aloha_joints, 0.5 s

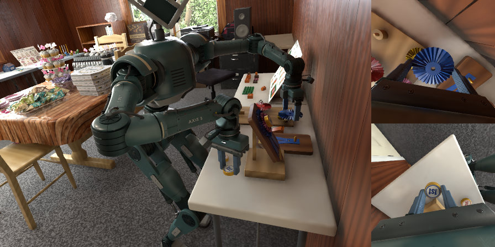R joints 80 60 -87 118 83 -87 -21, 396 -248 92, 0 0 -100, -98 19 0, 38. L joints 88 44 -99 92 88 -80 80, 500 224 74, 0 0 -100, 54 -84 0, 99. Torso joints 332. Base. Camera 623 -790 560, -50 74 -45, 86 50 -13
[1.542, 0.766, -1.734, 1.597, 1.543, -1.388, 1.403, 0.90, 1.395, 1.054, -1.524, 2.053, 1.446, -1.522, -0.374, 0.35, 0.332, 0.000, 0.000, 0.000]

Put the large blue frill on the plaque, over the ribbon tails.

[1.494, 0.378, -1.688, 1.308, 1.533, -1.405, 1.819, 0.87, 1.399, 1.054, -1.522, 2.055, 1.450, -1.526, -0.373, 0.00, 0.331, 0.000, 0.000, 0.000]
